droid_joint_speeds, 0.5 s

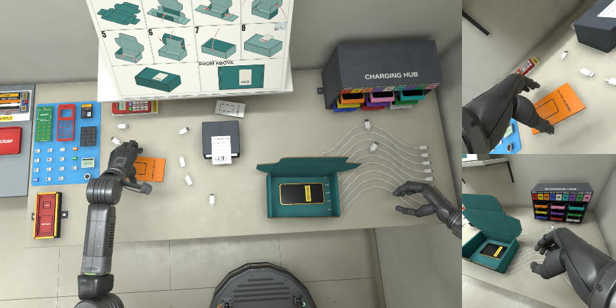R joints 20 60 5 100 89 -70 24, 480 -360 977, 3 65 -76, 100 -4 0, 26, tips 15 27 124, 21 67 125, 4 67 125, -13 68 122, -28 70 109. L joints 70 49 -58 60 72 -56 -3, 648 414 885, 2 -1 -100, -99 15 -2, 94, tips 15 9 124, 21 -98 127, 4 -103 125, -13 -103 122, -28 -102 104. Torso joints 268. Base. Camera 421 124 1984, 22 -1 -98, -6 -100 0

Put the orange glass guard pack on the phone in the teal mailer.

[0.00, 0.00, 0.00, 0.00, 0.00, 0.00, 0.00, 0.73, 0.000, 0.000, 0.000, 0.000, 0.000, 0.000, 0.000, 0.000, 0.000, 0.000, 0.000, 0.000, 0.000, 0.000, 0.000, -0.08, -0.05, -0.08, -0.12, 0.06, 0.19, -0.07, 0.01, 0.000, 0.000, 0.000, 0.000, 0.000, 0.000, 0.000, 0.000, 0.000, 0.000, 0.000, 0.000, 0.000, 0.000, 0.000, -0.001, 0.000, 0.000, 0.000]
